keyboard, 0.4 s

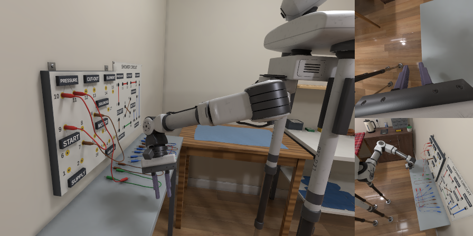R -24 393 558, 20 90 -39, -98 20 -3, 26. Base. Camera 1247, 1 24 97, 100 -6 0

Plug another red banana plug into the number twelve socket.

> d25 r53 w23 i10 e2 j4
